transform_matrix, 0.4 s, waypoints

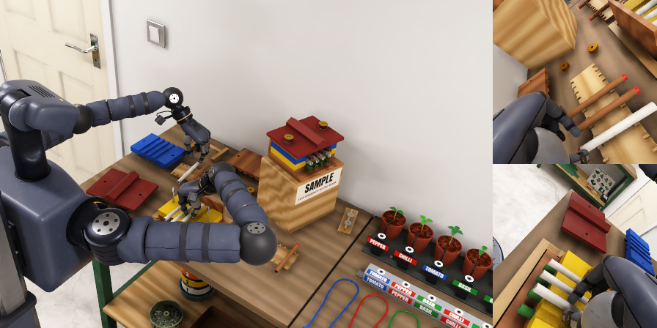R 414 -174 61, 0 -1 -100, 4 100 -1, 2, tips 15 35 124, 16 59 125, 7 45 64, -10 42 58, -21 41 52. L 657 -7 52, 0 0 -100, -12 99 0, 9, tips 16 -30 124, 15 -63 125, 6 -44 74, -10 -40 66, -22 -39 60. Base. Camera -501 -908 1153, 68 41 -61, 56 -83 7
right matrix: -0.999 0.044 0.000 0.414 0.044 0.999 -0.007 -0.174 0.000 -0.007 -1.000 0.061; gripper: 0.002; thumb: 0.015 0.035 0.124; index: 0.016 0.059 0.125; middle: 0.007 0.045 0.064; ring: -0.010 0.042 0.058; little: -0.021 0.041 0.052
left matrix: -0.993 -0.119 0.002 0.657 -0.119 0.993 0.001 -0.007 -0.002 0.001 -1.000 0.052; gripper: 0.009; thumb: 0.016 -0.030 0.124; index: 0.015 -0.063 0.125; middle: 0.006 -0.044 0.074; ring: -0.010 -0.040 0.066; little: -0.022 -0.039 0.060
base: 0.000 0.000 0.000

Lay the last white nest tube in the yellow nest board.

right matrix: -0.999 0.045 0.001 0.414 0.045 0.999 -0.007 -0.174 -0.001 -0.007 -1.000 0.061; gripper: 0.006; thumb: 0.015 0.032 0.124; index: 0.016 0.061 0.125; middle: 0.007 0.045 0.066; ring: -0.010 0.042 0.060; little: -0.021 0.040 0.056
left index: 0.015 -0.064 0.125; middle: 0.006 -0.044 0.075; little: -0.021 -0.039 0.060
